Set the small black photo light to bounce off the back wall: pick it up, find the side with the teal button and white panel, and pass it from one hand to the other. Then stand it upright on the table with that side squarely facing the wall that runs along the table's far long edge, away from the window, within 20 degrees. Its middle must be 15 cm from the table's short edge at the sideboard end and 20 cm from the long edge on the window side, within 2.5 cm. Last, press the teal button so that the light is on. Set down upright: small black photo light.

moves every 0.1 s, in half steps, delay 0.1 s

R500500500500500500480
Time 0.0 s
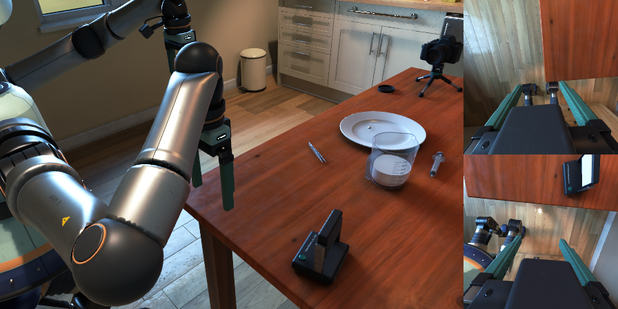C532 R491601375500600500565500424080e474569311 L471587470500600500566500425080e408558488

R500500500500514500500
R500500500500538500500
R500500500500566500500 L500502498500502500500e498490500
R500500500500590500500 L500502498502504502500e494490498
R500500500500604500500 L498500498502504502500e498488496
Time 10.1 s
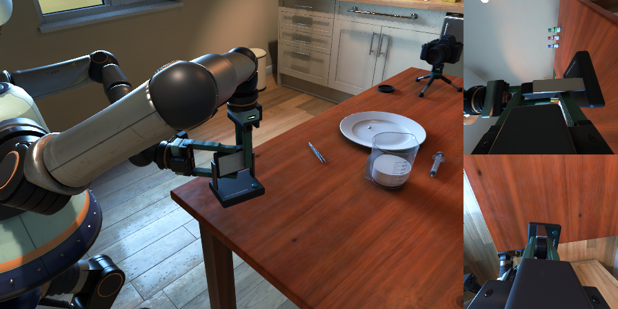C532 R506618424499600500543500410019e488545356 L503612418597500475500600500060e413574485

L500498500500500500490
L500498500500500500490
hold
hold
hold
R500502500500500498520
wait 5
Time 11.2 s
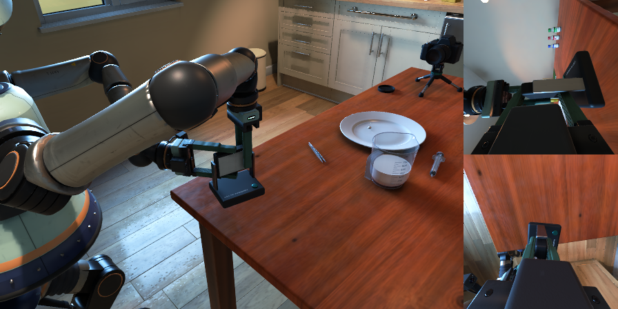C532 R506618424499600500543500410026e488545357 L503612418597500476500600500060e413574485

L500498500
hold
R500498500
R500488500
R500474500
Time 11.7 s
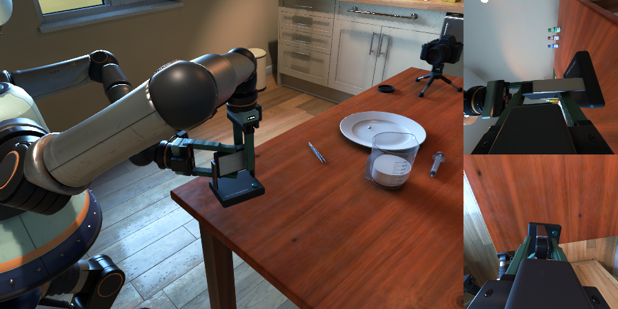C532 R506617424500600500543500410039e487544356 L503612418597500475500600500060e413574485

R502456502502502500500
R508442502504504500500
R522444505510506500500 L506504506500496500500
R540460506516510499500 L515512517500494500500e500528504
R556492510522512497500 L527524531500488498500e500546506
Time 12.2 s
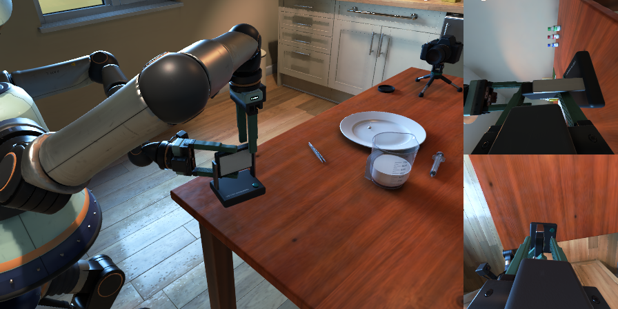C532 R511605425500600507539506408039e486542354 L504613420598501478499600500060e413576485

R562520512524514497460 L538536547500484498500
R554538510524514497500 L542548550500480500500e502558492
R544546508522514495500 L542556552500480500500e498570492
R528548507518512495500 L528554539500484500500
R516546505516510495500 L515548527500488500500e496550488
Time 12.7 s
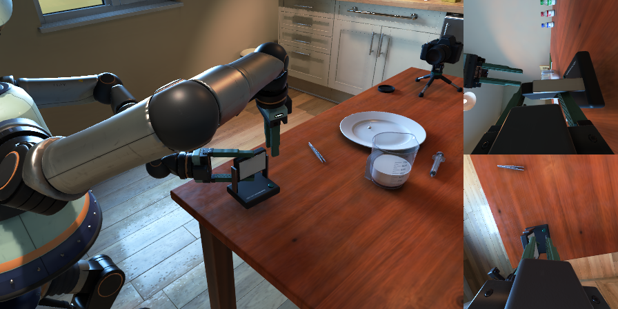C532 R524614428505596527528524407012e489550348 L514626433600500494500600500060e413592484

R508540502514508497500e507526476 L503534516e492542496
R502536502510506498500e505524480 L496522510500498500500e490530504
R500526502508504498500 L496512508
R500514502506502498500 L498504502
R500506500 L498502500
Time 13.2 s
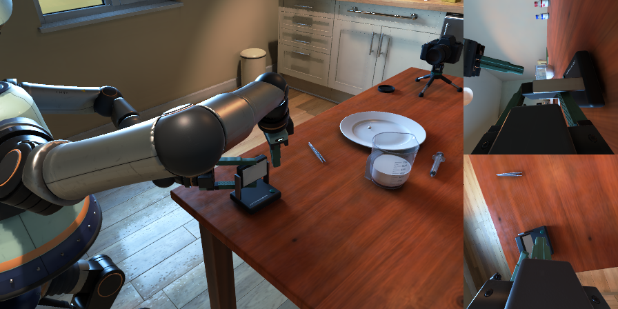C532 R525622428509593535524532408000e490555344 L514632436600500497500600500060e412599484

hold
hold
hold
R500500500 L500500500500500500518
hold
hold
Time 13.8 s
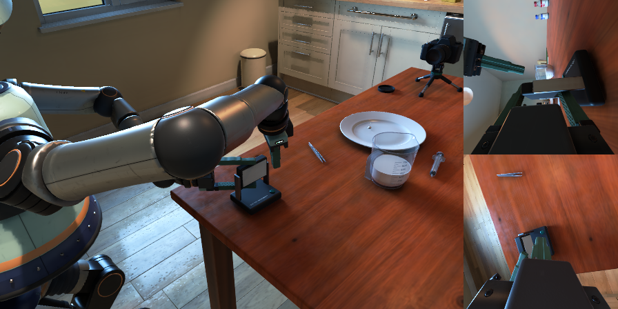C532 R525623428509593536524533408000e490555343 L514632436600500497500600500072e412599484

hold
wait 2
R500506502500502500500 L494500500
R500514506 L482500501
R498530512500502500500 L464500501
R499546520500504500500e505494530 L444500502
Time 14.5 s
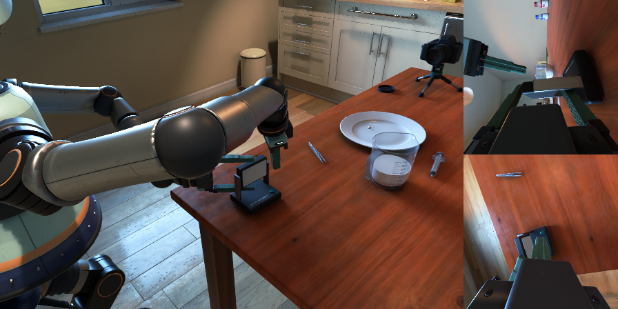C532 R525625429509593535523533408000e490555345 L511632436600500497500600500078e410599486

R499558526500504500500e508496540 L426494505
R499564528500504500500 L412484507
R499566524500504500500 L412470511e472480547
R499560518 L419454515e472468547
R498548512 L429444517e472462545
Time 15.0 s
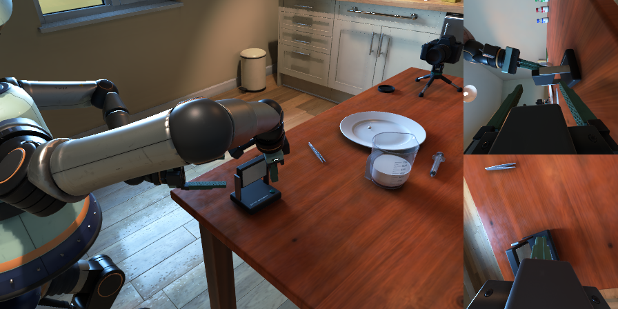C532 R525641436510593535519532407000e493557355 L490628437600500497500600500078e403595499

R500534506 L441442518e473460539
R500522502 L457450516
R500512500 L472466509
L486480505
L496492502
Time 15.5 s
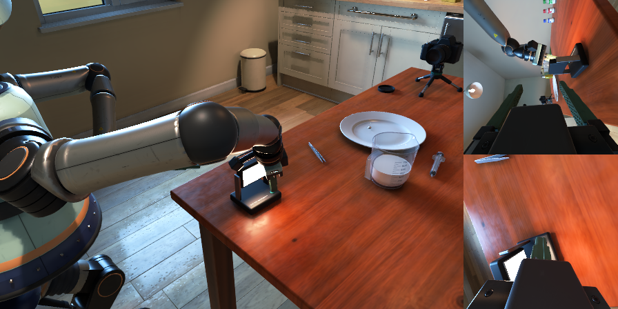C532 R525648437511593535519533407000e494559357 L478615441600500497500600500078e398587506

hold
hold
R500496498
R500482496
R500458488
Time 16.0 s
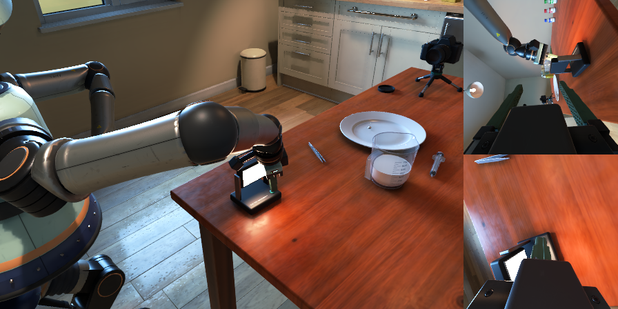C532 R525646436511593535519532407000e494558357 L478615441600500497500600500078e398587506

R503436480
R505422468
R506414458500500500540
R506414452500502500540
R506418452500500500540
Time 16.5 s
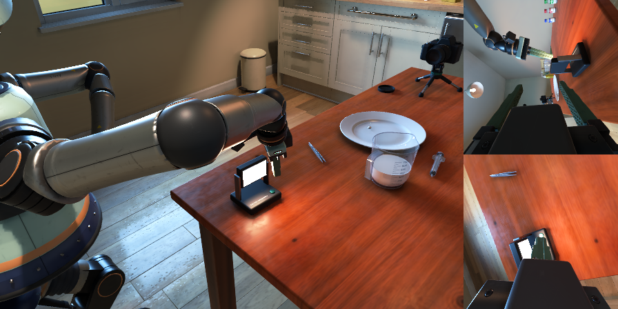C532 R526625427511593535519533407007e489552344 L478615441600500497500600500078e398587506

R506426454500500500540
R506434460498500502540
R505454472498500502540
R503472484500500500540
R502488492500500500536
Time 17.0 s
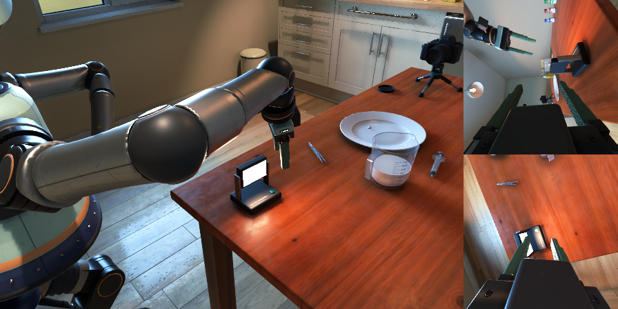C532 R528610418511593535519533408052e485551335 L478615441600500497500600500078e398587506

R500496498
hold
hold
R500500500
Re502506498
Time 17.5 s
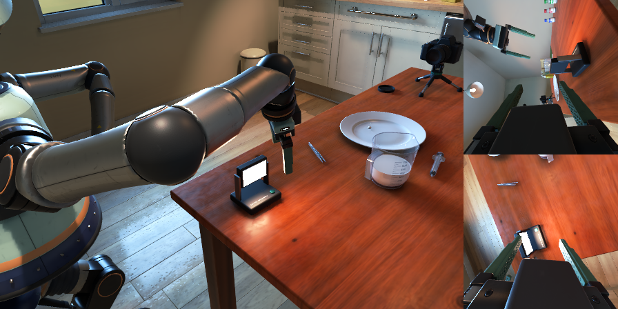C532 R528609418511593535519533407079e485551335 L478615441600500497500600500078e398587506

hold
hold
hold
hold
hold
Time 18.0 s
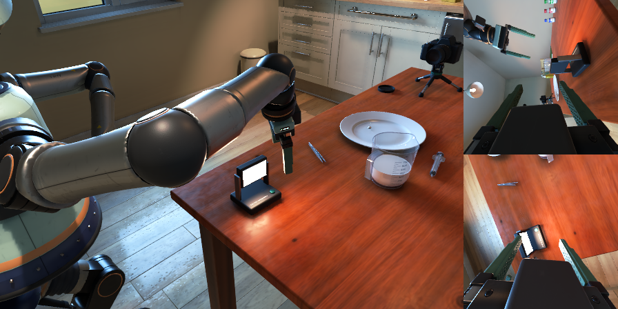C532 R528609418511593535519533407079e485551335 L478615441600500497500600500078e398587506

hold
hold
hold
hold
hold
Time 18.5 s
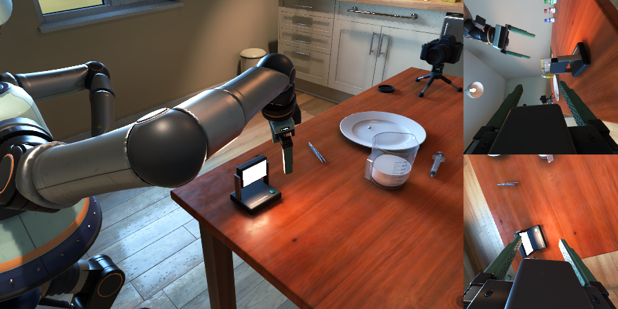C532 R528609418511593535519533407079e485551335 L478615441600500497500600500078e398587506

done
